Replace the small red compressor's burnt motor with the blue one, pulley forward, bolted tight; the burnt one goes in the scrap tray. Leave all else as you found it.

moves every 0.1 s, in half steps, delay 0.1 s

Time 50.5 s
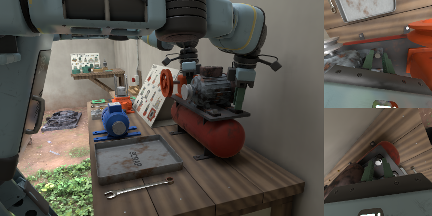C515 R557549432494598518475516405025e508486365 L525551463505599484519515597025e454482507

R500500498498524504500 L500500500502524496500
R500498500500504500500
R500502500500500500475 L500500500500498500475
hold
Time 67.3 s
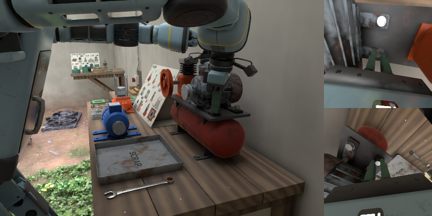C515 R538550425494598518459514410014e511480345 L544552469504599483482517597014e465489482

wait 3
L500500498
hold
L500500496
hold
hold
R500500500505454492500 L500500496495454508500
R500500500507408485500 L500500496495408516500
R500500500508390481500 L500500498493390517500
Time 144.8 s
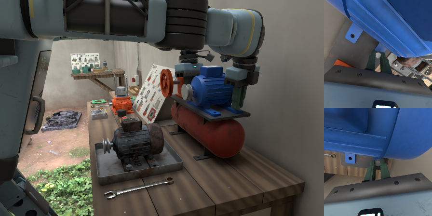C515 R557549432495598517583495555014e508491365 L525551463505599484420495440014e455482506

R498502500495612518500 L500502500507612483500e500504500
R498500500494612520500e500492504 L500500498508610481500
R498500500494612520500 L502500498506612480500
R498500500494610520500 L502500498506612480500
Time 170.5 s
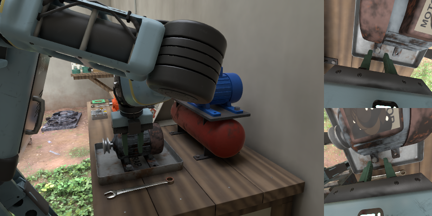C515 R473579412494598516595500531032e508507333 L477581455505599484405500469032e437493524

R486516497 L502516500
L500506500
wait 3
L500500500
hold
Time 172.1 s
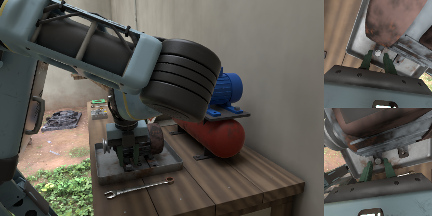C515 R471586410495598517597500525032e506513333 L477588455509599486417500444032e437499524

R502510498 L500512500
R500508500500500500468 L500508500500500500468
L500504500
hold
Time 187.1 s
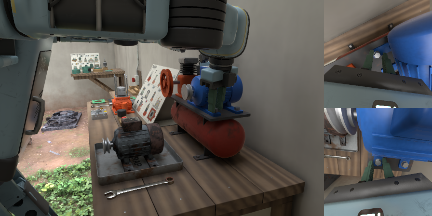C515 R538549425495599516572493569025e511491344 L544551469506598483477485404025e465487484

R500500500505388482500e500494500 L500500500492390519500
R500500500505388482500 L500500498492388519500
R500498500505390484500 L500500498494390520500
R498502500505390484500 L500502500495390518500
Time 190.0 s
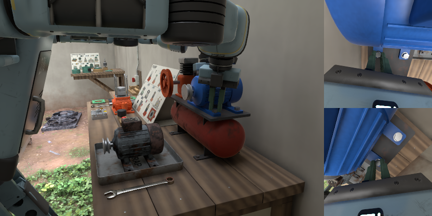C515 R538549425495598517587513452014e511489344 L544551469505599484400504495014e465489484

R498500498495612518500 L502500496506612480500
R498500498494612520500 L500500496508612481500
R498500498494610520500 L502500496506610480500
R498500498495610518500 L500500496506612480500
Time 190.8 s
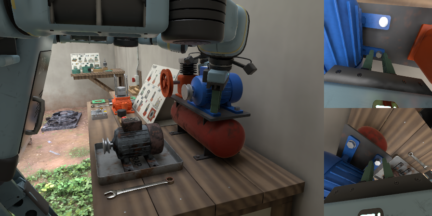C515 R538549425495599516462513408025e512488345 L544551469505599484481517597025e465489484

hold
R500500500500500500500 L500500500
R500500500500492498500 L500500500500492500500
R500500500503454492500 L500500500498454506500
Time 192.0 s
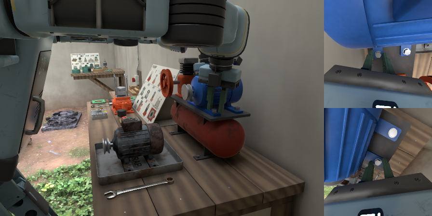C515 R538549425495599516588512455025e511490344 L544551469505598484401504490025e465488484

R500500500505390484500 L500500498493390517500
R500500500505390484500 L500500500493390517500
R498500500505390484500e500496500 L500500500493390517500
R500500500505390484500 L500500500493390517500
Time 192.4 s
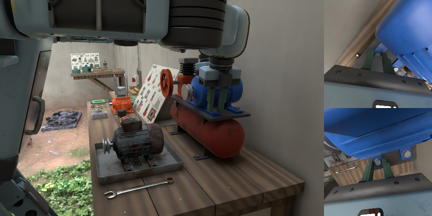C515 R538549425494599516594500535025e511490345 L544552469506598483440490421025e465488484

R500500500507390483500 L500500500492390519500
R500502500507390483500 L500500500492390519500
R500500500505388484500 L500500500493388517500
R500500500503388484500 L500500500495388518500
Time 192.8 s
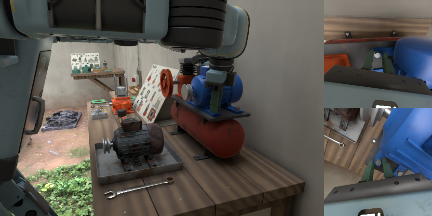C515 R538549425495598517538486592025e511490344 L544552469505598483519482403025e465488484

R500500502505388482500 L500500502492390519500
R500500500505390482500 L500500500493392517500
R500500498505396484500 L500500500495396518500
R500500500503434490500 L500500500495434512500
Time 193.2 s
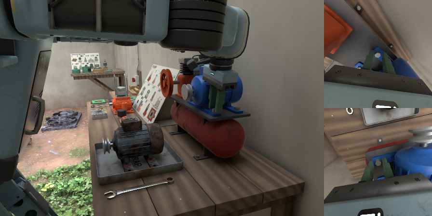C515 R538549425495599516457483589025e511491344 L544552469506598483585487449025e465487484

L500500500498476504500
hold
R500500500500500500475 L500500500500500500475
hold
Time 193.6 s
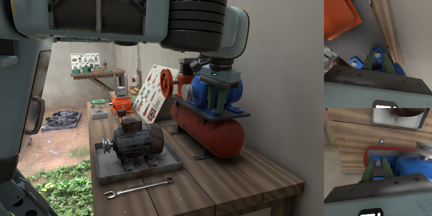C515 R538549425495599516440484578025e511491344 L544552469505598483594489467025e465487484

R500500500
hold
hold
hold
R500500500499546508500 L500500498503546490500
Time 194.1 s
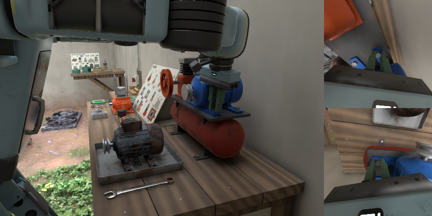C515 R538549425495599516440484578014e511491345 L544552469505598483594490467014e465487484

R500500500497592514500e500494500 L500500498505592484500
R500500500495610518500 L502500498506610480500
R500500500495612518500 L502500498506612480500
R500500500497612518500 L502500498506614480500
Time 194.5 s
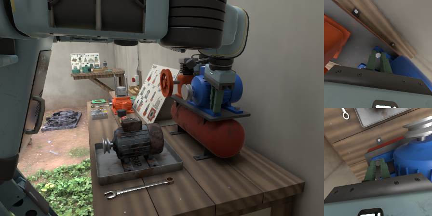C515 R538549425495599516489484598014e511490345 L544552469505599484563485424014e465487483

R500500498497612516500 L502500498506612480500
R500500498495610516500 L502500498506610480500
R500500498495610518500e502494500 L502500498506610480500
R500502498495612518500 L502500498506610480500
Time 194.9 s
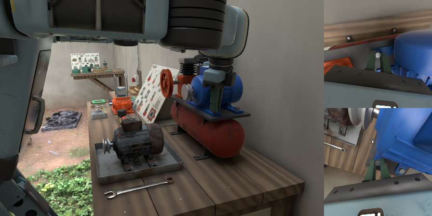C515 R538549425495599516567491574014e511491344 L544552469505599484484485402014e465488483

R500502498495612518500 L502500498505610482500e498496500
R500502498495612518500 L500500498505612482500
R500500498495610518500 L500500498506612480500
R500500498494610520500 L502500498506612480500
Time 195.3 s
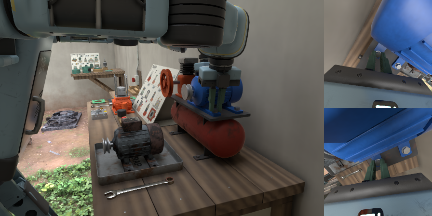C515 R538549425495598517600505500014e511490344 L544552469505599484416495446014e465488484

R498500498494612520500 L502500498508610481500
R498500498494612520500 L502500498508612481500
R498500498494612520500e500492502 L502500498508612481500
R498500498494612520500 L502500498508610481500
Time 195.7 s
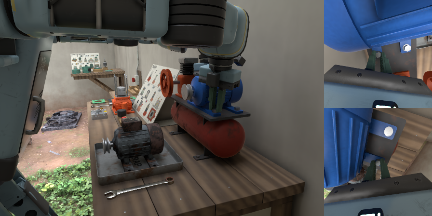C515 R538549425495599516567515427014e511490344 L544552469505599483404509525014e465488484

R498500498495610518500 L502500498506610480500
R498500498495610518500 L502500498506612480500
R498500500495602518511 L502500498506604480511
R498500500497564512500 L502500498503566488500
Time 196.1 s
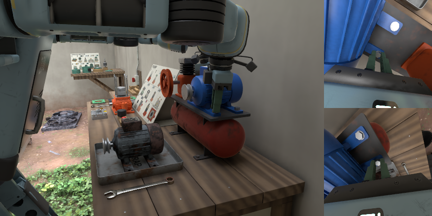C515 R538549425495599516489516402014e511489345 L544552469504599484455516588014e465489483

R500500500500524504500
hold
hold
hold
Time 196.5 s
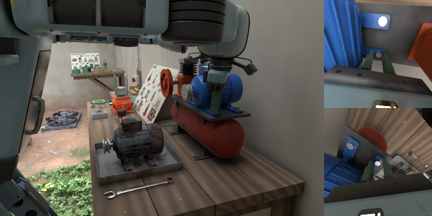C515 R538549425495599516460513409025e511489345 L544552469505599484483517597025e465489483

R500500500500492498500 L500500500498492500500
R500500500503454492500 L500500500498454506500
R500500500505412486500 L500500500495414514500
R500500500505394484500 L500500500493394517500
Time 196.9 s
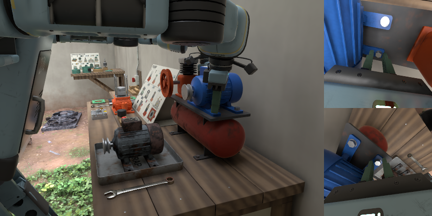C515 R538549425495599516474514404025e511489344 L544552469506598484469517593025e465489484

R500500500505390484500 L500500500493390517500
R500500500505390484500 L500500500493390517500
R500500500505388482500e500496500 L500500500492390519500
R500500500505390482500 L500500500492390519500
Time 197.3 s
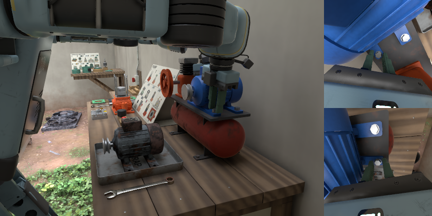C515 R538549425494598516553517417025e511490344 L544552469506598484409512541025e465489484

R500500500505390482500 L500500498493390517500
R498502500505388484500 L500502500493388517500
R500500500505390484500 L500500502493390517500
R500500500505388482500 L500500500493390517500
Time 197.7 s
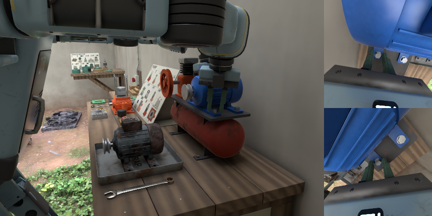C515 R538549425494599516598508484025e511490345 L544552469505598483408498461025e465489484

R500500500505390482500 L500500500495390518500
R500500500505390484500 L500500500492390519500
R500500500505388484500 L500500500492388519500
R500500500505388484500 L500500500493390517500
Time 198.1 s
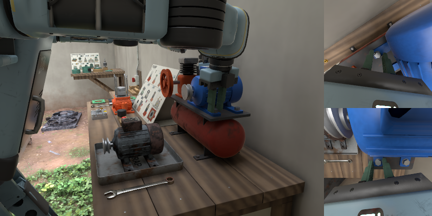C515 R538549425495599516585496553025e511491344 L544552469505599484458487410025e465488484

R500500500505390482500 L500500500495390518500e500490504
R500500500505390482500 L500500500493390517500
R500500500505390484500e500496500 L500500498493390517500
R500498500505390484500 L500498502493390517500
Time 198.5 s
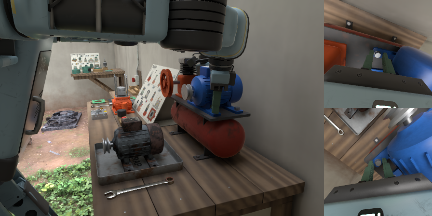C515 R538549425495599516507484599025e511491344 L544552469505598483548483414025e465487484

R500500500505396484500 L500500500493398517500
R500502500503436490500 L500502500495436512500
R500500500502476496500 L500500498500476504500
hold
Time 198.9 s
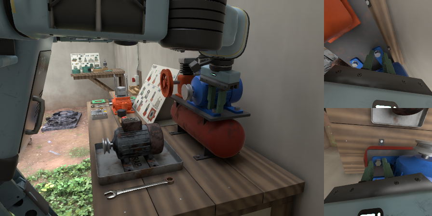C515 R538549425495599516441484579025e511491344 L544552469506598483593489465025e465487484

R500500500500500500475 L500500502500500500475
hold
hold
hold
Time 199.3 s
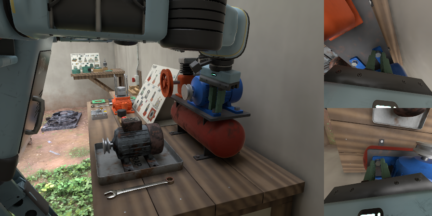C515 R538549425495598516440484578015e511491344 L544552469505598483594489467014e465486484

hold
hold
R500500500497546508500 L502500498503546492500
R500500500495592516500 L502500498505592484500
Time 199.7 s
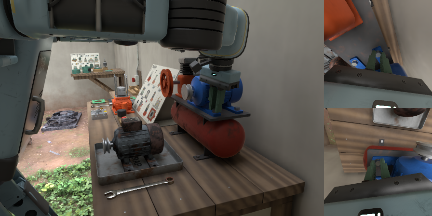C515 R538549425495599516443484580014e511491344 L544552469505599484592489463014e465487484

R500500500495610518500 L502500498506610480500
R500502500497610516500 L502500498506610480500
R500502500497610516500e500494498 L502500498506610480500
R500502500497610518500 L502500498506610480500
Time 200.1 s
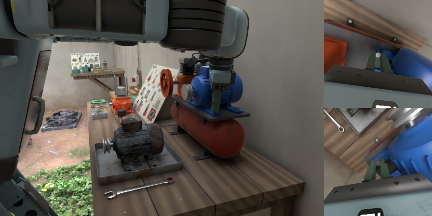C515 R538549425495599516521485597014e511491345 L544552469505599484536484408014e465487483

R500502498495612518500 L502500498506612480500
R500502498495612518500 L502500498506612480500
R500502498495610518500 L502502498505610482500
R500502498495610518500 L502502498505610482500
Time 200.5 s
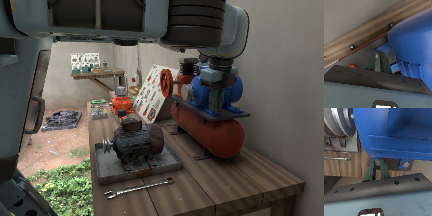C515 R538549425495598517587496550014e511490344 L544552469505599484454488412014e465488484

R500502498495612518500 L502502496505610482500
R500500498493612517500 L502502498506612480500
R500500498494610520500e502492502 L502502496506612480500
R498500498494610520500 L502500496506610480500
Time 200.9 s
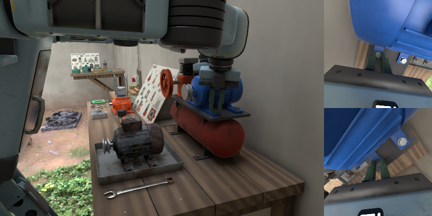C515 R538549425495599516595509470014e511490344 L544552469505598483403501474014e465488484

R498500498495612518500 L502500496508610481500
R498500498495610518500 L502500496508610481500
R498500498494610520500 L502500496506610480500
R498500498496610520500 L502500496506610480500
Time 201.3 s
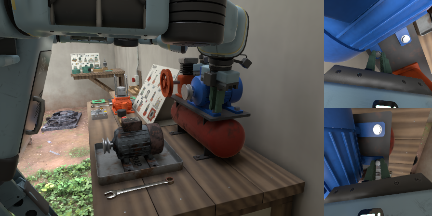C515 R538549425495599516540517410014e511489344 L544552469505599484416513553014e465489484

R498500500495610518500 L500500498506610480500
R498500500495604516511 L500500498505604482511
R498500500497566512500 L500500496503566488500
L502500498500524494500
